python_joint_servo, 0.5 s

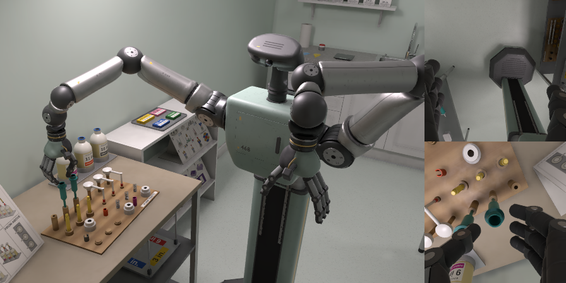R joints -31 124 8 82 -63 31 113, 492 -600 204, 4 0 -100, 98 -19 4, 36, tips 0 -27 145, 23 26 147, 0 26 147, -23 26 147. L joints 163 34 -133 113 -78 54 -119, 425 234 420, 0 0 -100, 0 -100 0, 126, tips 0 76 145, 23 -74 147, 0 -74 147, -23 -74 147. Torso joints 714. Base. Camera 1174 481 940, -75 -49 -44, -56 82 5
right.servo_j([-0.540, 2.166, 0.140, 1.432, -1.107, 0.549, 1.980])
right.gripper.move(0.036)
right.move_thumb(0.000, -0.027, 0.145)
right.move_index(0.023, 0.026, 0.147)
right.move_middle(0.000, 0.026, 0.147)
right.move_ring(-0.023, 0.026, 0.147)
left.servo_j([2.852, 0.600, -2.324, 1.972, -1.356, 0.938, -2.070])
left.gripper.move(0.126)
left.move_thumb(0.000, 0.076, 0.145)
left.move_index(0.023, -0.074, 0.147)
left.move_middle(0.000, -0.074, 0.147)
left.move_ring(-0.023, -0.074, 0.147)
torso.move(0.714)
base.move(0.000, 0.000, 0.000)

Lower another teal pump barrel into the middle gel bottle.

right.servo_j([-0.579, 2.138, 0.149, 1.445, -1.065, 0.507, 1.992])
right.gripper.move(0.025)
right.move_thumb(0.000, -0.022, 0.145)
right.move_index(0.023, 0.021, 0.147)
right.move_middle(0.000, 0.021, 0.147)
right.move_ring(-0.023, 0.021, 0.147)
